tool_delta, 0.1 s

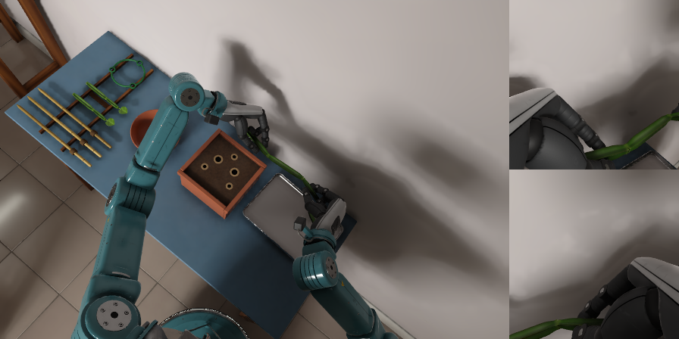R 245 816 257, -31 60 74, 92 -1 39, 0, tips 18 34 124, 21 52 126, 7 45 62. L 123 817 369, 44 68 -58, -80 1 -60, 4, tips 16 -32 124, 16 -57 126, 7 -44 74. Base. Camera 1100, 12 93 35, 99 -13 0

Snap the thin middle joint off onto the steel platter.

R500500500500500500500t504516494i498483492 L500500500500500500496t499498500i501505499m500500499
